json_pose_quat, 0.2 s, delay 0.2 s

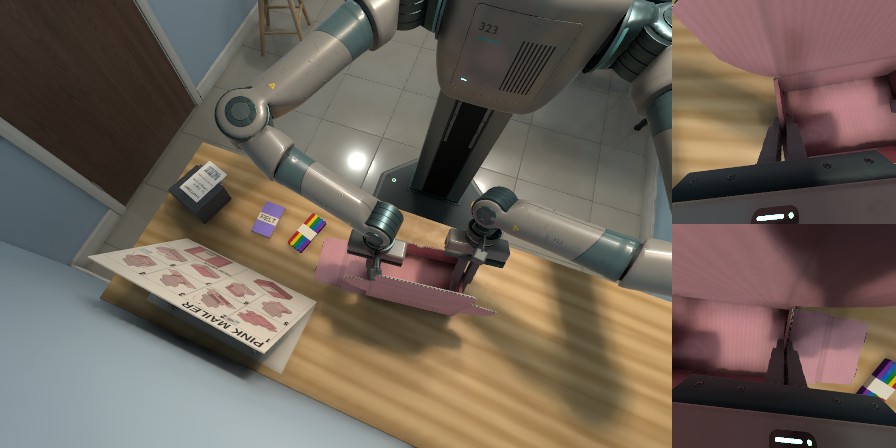R 545 -127 857, 9 1 -100, 10 -100 0, 3. L 517 88 876, 42 6 -90, 11 -99 -2, 9. Base. Camera 794 -88 1753, -35 -18 -92, -37 93 -5
{"right": {"position": [0.545, -0.127, 0.857], "rotation": [0.002, -0.998, -0.049, -0.045], "gripper": 0.003}, "left": {"position": [0.517, 0.088, 0.876], "rotation": [0.020, -0.974, -0.051, -0.218], "gripper": 0.009}, "base": [0.000, 0.000, 0.000]}

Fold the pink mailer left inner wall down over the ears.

{"right": {"position": [0.544, -0.127, 0.851], "rotation": [0.001, -0.998, -0.049, -0.045], "gripper": 0.018}, "left": {"position": [0.518, 0.088, 0.872], "rotation": [0.029, -0.975, -0.048, -0.215], "gripper": 0.004}}
